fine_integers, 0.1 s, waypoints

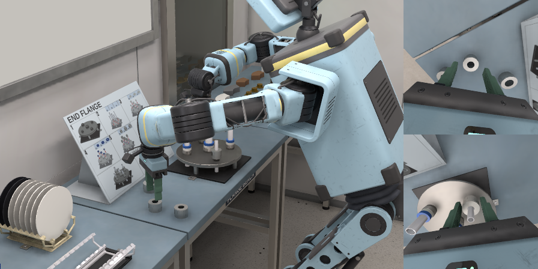R 504 -58 82, 0 1 -100, -5 -100 -1, 43. L 453 365 63, 0 0 -100, 78 -62 0, 59. Base. Camera -411 1769 908, 42 -83 -37, -90 -45 -1
50418,-5772,8205,-31350,723,66,4305,45310,36539,6325,28268,13683,-63,5859,0,0,0

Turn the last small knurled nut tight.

50491,-5709,8216,-31354,822,73,2692,45277,36439,6371,28266,13684,-61,5859,-16,19,-3
